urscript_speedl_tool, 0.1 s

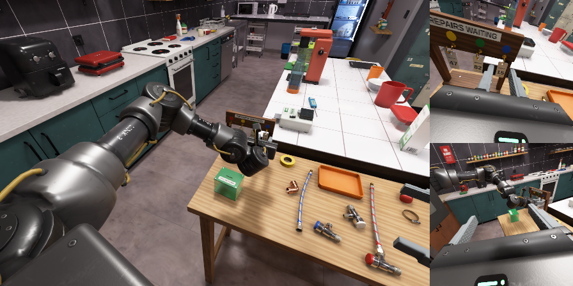R 320 296 177, -78 7 63, 62 -7 78, 110. L 194 466 608, 39 26 88, 92 0 -40, 33. Camera 615, 0 63 78, 100 0 0

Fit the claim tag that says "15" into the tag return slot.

speedl(in_tool([0.000, 0.000, 0.000, 0.00, 0.00, 0.00]), a=5) # right
rq_move(0) # right
speedl(in_tool([0.003, 0.004, 0.030, 0.01, 0.09, 0.00]), a=5) # left
rq_move(179) # left
